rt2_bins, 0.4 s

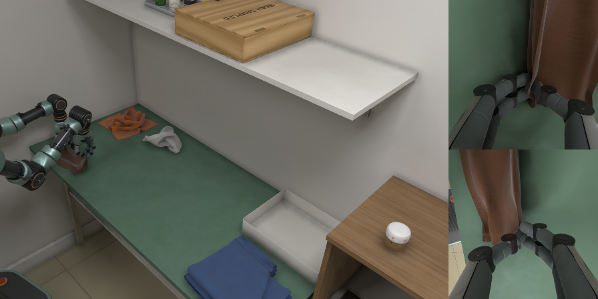R 583 -108 67, 9 18 -98, 97 -23 5, 0, tips 0 -5 146, 12 4 148, -12 6 147. L 629 69 16, 0 -7 -100, -97 24 -2, 0, tips 0 18 144, 12 2 144, -12 3 145. Base. Camera -451 -1438 1243, 70 41 -58, 53 -85 4

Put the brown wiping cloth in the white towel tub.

0 128 128 128 128 128 128 255 128 128 128 128 128 128 128 128 128 125 129 128 128 128 128 255 128 128 128 128 128 128 128 128 128 128 128 128
